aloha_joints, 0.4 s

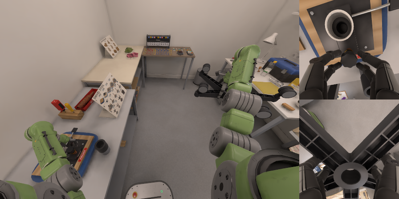R joints 35 63 32 18 119 149 115, 583 -551 1091, 0 0 -100, 86 -51 0, 118, tips 17 -64 145, 18 70 144, -18 46 146, -18 -40 146. L joints 44 -20 95 18 38 -116 149, 388 487 851, -1 0 -100, 90 -43 -1, 38, tips 18 27 147, 18 -27 147, -18 -27 147, -18 27 146. Torso joints 696. Base. Camera 117 -11 1544, 70 -7 -71, -10 -100 0
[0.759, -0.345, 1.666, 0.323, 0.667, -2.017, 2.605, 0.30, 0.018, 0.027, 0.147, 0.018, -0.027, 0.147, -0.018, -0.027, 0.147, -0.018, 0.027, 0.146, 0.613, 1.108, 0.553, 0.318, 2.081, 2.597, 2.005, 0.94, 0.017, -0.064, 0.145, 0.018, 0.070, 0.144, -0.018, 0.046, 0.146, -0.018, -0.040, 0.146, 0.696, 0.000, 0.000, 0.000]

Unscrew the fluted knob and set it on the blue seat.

[0.763, -0.338, 1.576, 0.451, 0.704, -2.084, 1.694, 0.30, 0.018, 0.027, 0.147, 0.018, -0.027, 0.147, -0.018, -0.027, 0.147, -0.018, 0.027, 0.146, 0.608, 1.105, 0.573, 0.307, 2.061, 2.603, 2.000, 0.82, 0.019, -0.009, 0.140, 0.011, -0.002, 0.138, -0.022, -0.029, 0.106, -0.021, 0.029, 0.108, 0.696, 0.000, 0.000, 0.000]
